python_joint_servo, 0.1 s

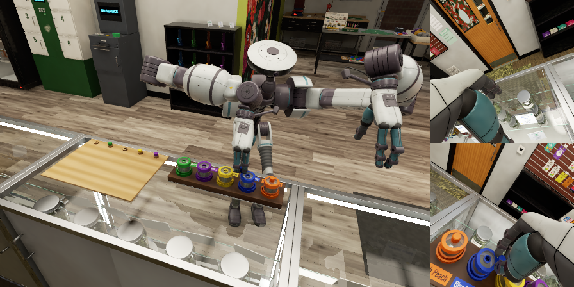R joints -13 133 67 114 79 -82 84, 737 -188 116, 3 -1 -100, 94 -33 4, 8, tips 22 42 153, 34 70 154, 9 72 154. L joints 146 39 -73 87 76 -95 46, 832 172 264, 0 0 -100, -100 0 0, 119, tips 21 14 152, 30 -130 154, 6 -130 154. Torso joints 282. Base. Camera 1462 -301 678, -84 2 -54, 1 100 2
right.servo_j([-0.230, 2.324, 1.176, 1.995, 1.380, -1.433, 1.474])
right.gripper.move(0.008)
right.move_thumb(0.022, 0.042, 0.153)
right.move_index(0.034, 0.070, 0.154)
right.move_middle(0.009, 0.072, 0.154)
left.servo_j([2.544, 0.675, -1.278, 1.514, 1.331, -1.656, 0.794])
left.gripper.move(0.119)
left.move_thumb(0.021, 0.014, 0.152)
left.move_index(0.030, -0.130, 0.154)
left.move_middle(0.006, -0.130, 0.154)
torso.move(0.282)
base.move(0.000, 0.000, 0.000)

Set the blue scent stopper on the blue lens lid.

right.servo_j([-0.231, 2.343, 1.174, 1.989, 1.377, -1.435, 1.483])
right.gripper.move(0.000)
right.move_thumb(0.023, 0.051, 0.151)
right.move_index(0.033, 0.066, 0.153)
right.move_middle(0.009, 0.067, 0.152)
left.servo_j([2.544, 0.676, -1.278, 1.513, 1.331, -1.655, 0.793])
